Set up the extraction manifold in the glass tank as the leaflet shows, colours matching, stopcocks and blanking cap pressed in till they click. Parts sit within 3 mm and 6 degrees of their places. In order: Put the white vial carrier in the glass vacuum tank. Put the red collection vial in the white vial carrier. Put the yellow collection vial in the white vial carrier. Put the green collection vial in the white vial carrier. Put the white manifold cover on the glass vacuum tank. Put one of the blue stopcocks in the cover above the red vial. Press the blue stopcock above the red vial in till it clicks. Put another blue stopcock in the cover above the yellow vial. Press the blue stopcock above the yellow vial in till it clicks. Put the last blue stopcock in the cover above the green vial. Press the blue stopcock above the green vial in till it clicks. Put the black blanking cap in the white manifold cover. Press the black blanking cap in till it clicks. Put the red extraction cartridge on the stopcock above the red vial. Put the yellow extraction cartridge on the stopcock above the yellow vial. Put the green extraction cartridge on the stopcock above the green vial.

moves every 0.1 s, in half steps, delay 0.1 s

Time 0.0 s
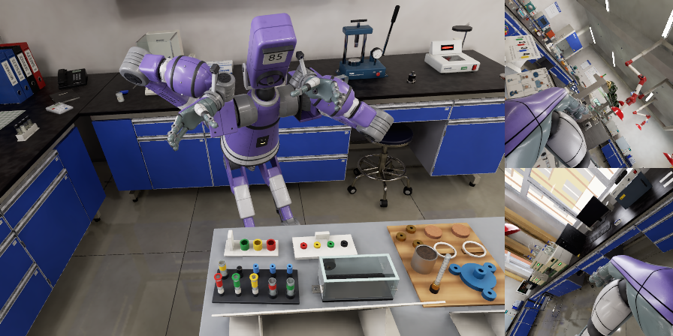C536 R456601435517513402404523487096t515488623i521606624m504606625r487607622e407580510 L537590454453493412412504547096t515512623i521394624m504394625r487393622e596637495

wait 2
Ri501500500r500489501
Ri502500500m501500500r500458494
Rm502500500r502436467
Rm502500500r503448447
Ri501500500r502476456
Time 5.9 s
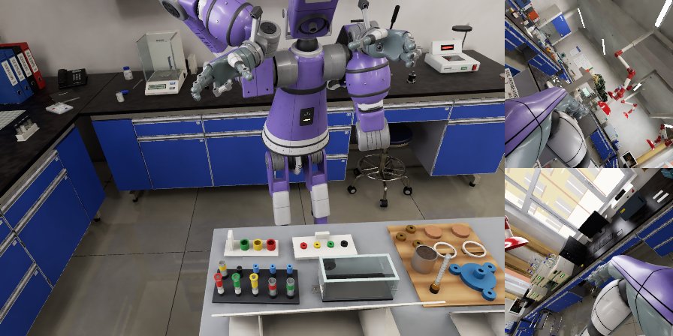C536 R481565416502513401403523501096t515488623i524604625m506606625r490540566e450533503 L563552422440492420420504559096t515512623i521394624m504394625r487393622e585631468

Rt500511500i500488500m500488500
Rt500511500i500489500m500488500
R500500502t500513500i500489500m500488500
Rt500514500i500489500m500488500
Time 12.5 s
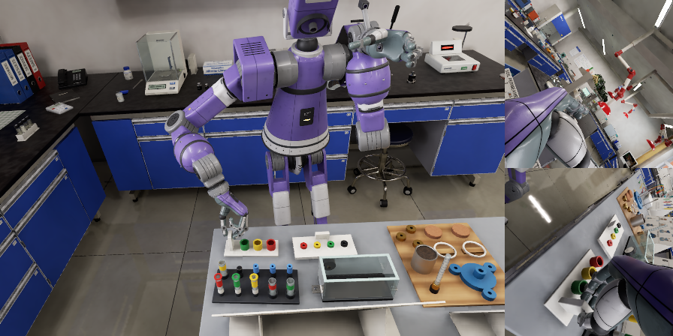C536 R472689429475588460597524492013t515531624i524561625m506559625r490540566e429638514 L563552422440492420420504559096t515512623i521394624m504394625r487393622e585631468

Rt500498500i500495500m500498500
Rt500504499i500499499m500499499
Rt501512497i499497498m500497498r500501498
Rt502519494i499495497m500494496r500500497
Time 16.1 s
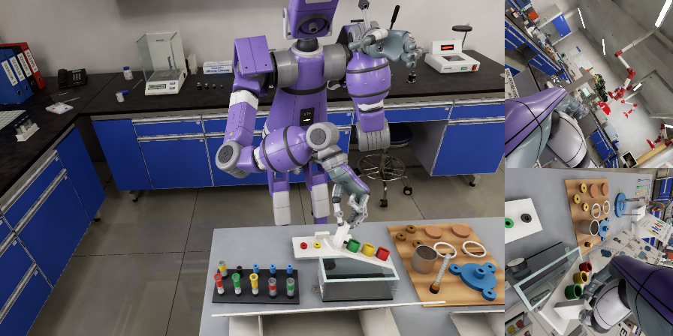C536 R548648394474560424592540499007t515535623i524557625m506557625r490543555e479638456 L563552422440492420420504559096t515512623i521394624m504394625r487393622e585631468

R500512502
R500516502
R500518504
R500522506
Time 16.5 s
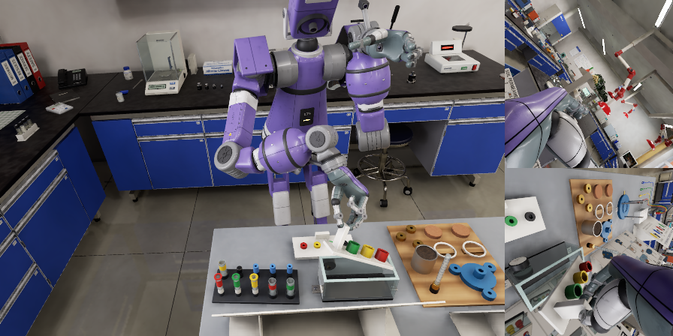C536 R548651395474558423591541500007t515535623i524557625m506557625r490543555e478640457 L563552422440493420420504559096t515512623i521394624m504394625r487393622e585631468

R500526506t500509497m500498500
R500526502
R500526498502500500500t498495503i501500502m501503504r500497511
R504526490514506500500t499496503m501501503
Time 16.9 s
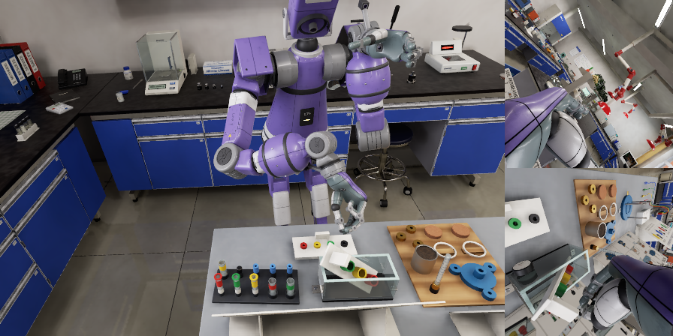C536 R548656396474558423591541500000t516544621i523553624m505550622r490543555e477642459 L563552422440493420420504559096t515512623i521394624m504394625r487393622e585631468

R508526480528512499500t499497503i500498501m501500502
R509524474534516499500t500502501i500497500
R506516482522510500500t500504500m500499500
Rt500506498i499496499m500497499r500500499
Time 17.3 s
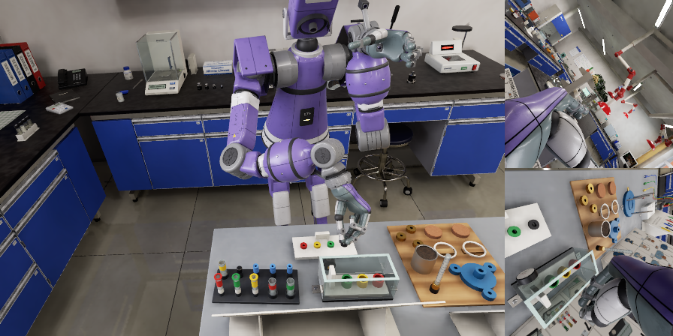C536 R549662392469570436592540500000t515540624i524552625m506551625r490540566e484640457 L563552422441493420420504559096t515512623i521394624m504394625r487393622e585631468

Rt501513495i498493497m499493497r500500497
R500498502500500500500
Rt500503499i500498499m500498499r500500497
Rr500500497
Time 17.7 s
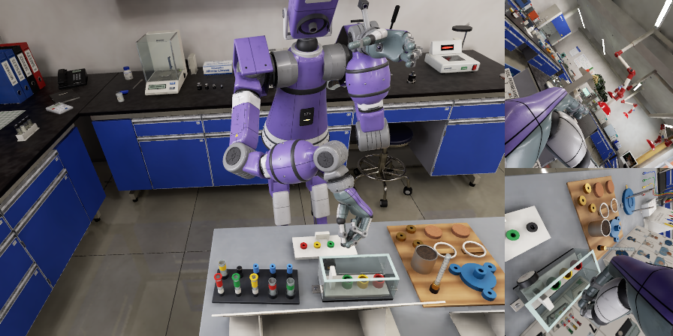C536 R549663392468572439592540500000t515543624i523550625m506549625r490540564e485640456 L563552422440493420420504559096t515512623i521394624m504394625r487393622e585631468

Rt500501500i500501501
Rt500490502i502513503m499493493r500500499
Rt500476503i498535503m498487476r500500501
Rt498461502i495543501m499490460r500500503
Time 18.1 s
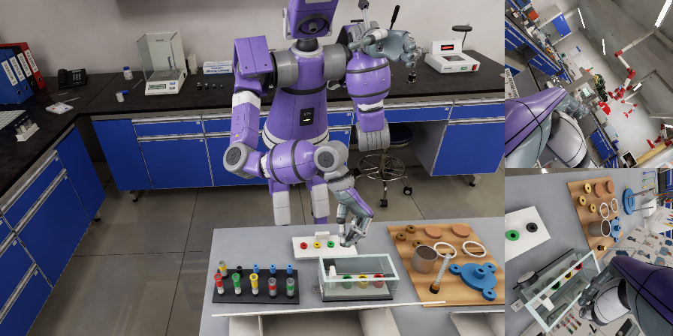C536 R549663392468572439591540500000t516537625i525557627m506546621r490540561e485640456 L563552422440493420420504559096t515512623i521394624m504394625r487393622e585631468

Rt500458498i493539497m500499461r500500504
Rt501470496i495525495m501506474r500500504
Rt501482496i495512496m501505489
Rm501502496
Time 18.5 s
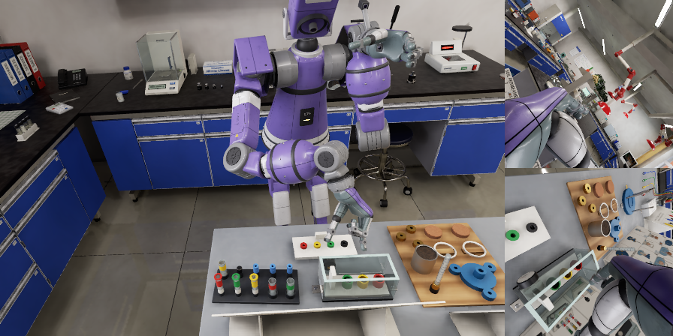C536 R549663392468572439591540500064t515494625i519603625m505542577r490540566e485640456 L563552422440493420420504559096t515512623i521394624m504394625r487393622e585631468

hold
hold
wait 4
R492500498502506496500t500504501i500489502
R482500496506512492500t500509501i500484502
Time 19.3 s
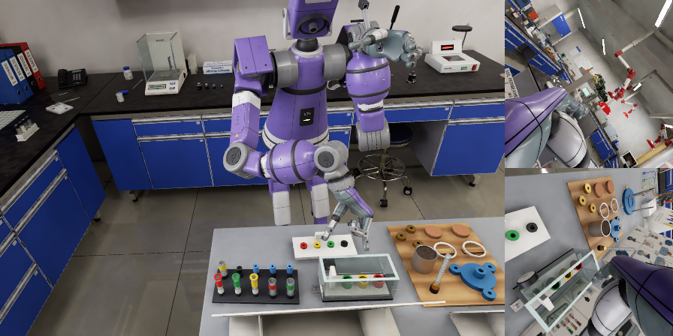C536 R549663392468572439591540500071t515488623i516605624m506543575r490540566e485640456 L563552422440493420420504559096t515512623i521394624m504394625r487393622e585631468

R472504493508518488500t500512501i500483501
R466506491510524486500t500513500i500488500
R460508491510526484500t500512500i500488500
R460510493512526482500t499513500i499487500
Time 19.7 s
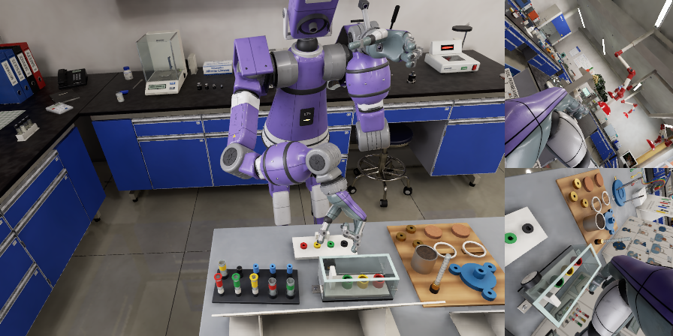C536 R544664391467578447594533490050t515500624i516587625m506543575r490540566e482641457 L563552422440493420420504559096t515512623i521394624m504394625r487393622e585631468

R458512491512528482500t500513500i500488500
R458512491512528482500t500512500i500490500
R460512491512528482500t500510500i500495500
R458512491512528482500t500509500i500497500
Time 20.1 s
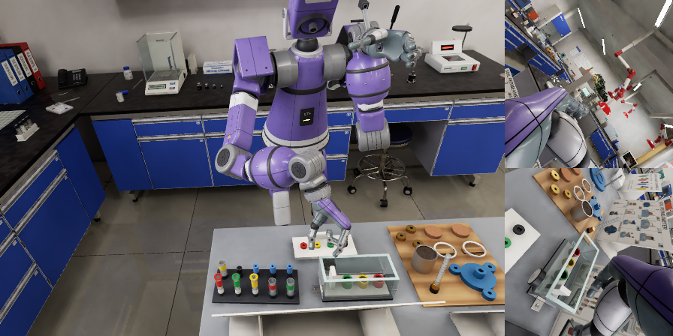C536 R535666389469587461594521473027t515515624i515573625m506543575r490540566e478643460 L563552422440493420420504559096t515512623i521394624m504394625r487393622e585631468

R458512491510526482500t500501500i500495499m500501499r500500499
R458512491510526482500t500499500i500499500m500501500r500501500
R458512491512528484500t500499500r500501500
R460512491512528484500t500506499i500497499m500500499r500500499
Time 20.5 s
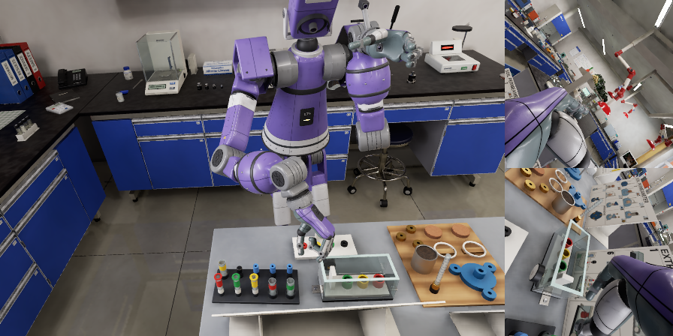C536 R526669388475594475589511455020t515521624i515568625m506544574r490540566e473645464 L563552422440493420420504559096t515512623i521394624m504394625r487393622e585631468

R460514491512528482500t500502500i499500500m500499500r500499500
R458514491512528482500t500502500i500498500
R456512491512526482500t500505499i500495499m500500499r500500499
R456514493510526482500t500501500i500501500m500501500r500500501
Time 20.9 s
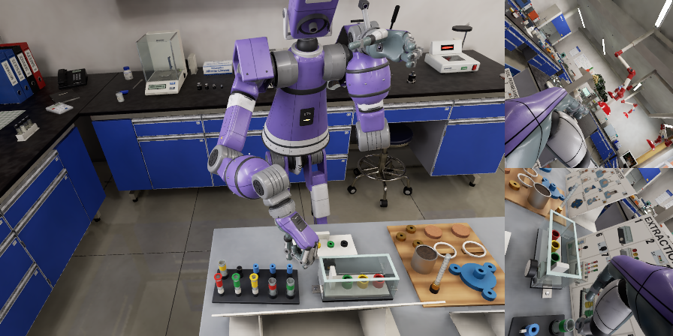C536 R517672386485598488578505438017t515523624i515568625m506543574r490540566e470647466 L563552422440493420420504559096t515512623i521394624m504394625r487393622e585631468

R458514493510528484500
R458514491512528484500r500500501
R458514491512526482500
R462516493510524484500
